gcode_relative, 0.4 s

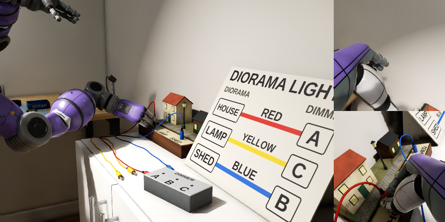R 722 -109 858, 81 14 -57, 18 -98 1, 0, tips 17 38 124, 17 58 125, 6 45 63, -10 43 56. L 516 139 1211, 59 -54 -60, -74 -66 -13, 96, tips 15 12 123, 21 -106 124, 4 -106 125, -13 -107 122. Base. Camera 163 -1159 1159, 49 84 -22, 86 -51 0

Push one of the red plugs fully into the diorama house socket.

T1 G91 G1 X-0.8 Y0.1 Z-5.2
